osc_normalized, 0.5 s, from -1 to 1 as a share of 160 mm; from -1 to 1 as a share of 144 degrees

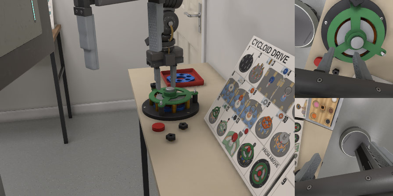R 395 -204 377, 0 0 -100, -66 -76 0, 110. L 407 388 102, 0 0 -100, 89 45 0, 42. Base. Camera 491 -701 511, -12 91 -38, 99 11 -5

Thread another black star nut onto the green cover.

[0.000, 0.000, 0.000, 0.000, 0.000, 0.000, -1.00, 0.300, -0.596, -0.181, -0.002, -0.003, 0.147, 0.24, 0.000, 0.000, 0.000]
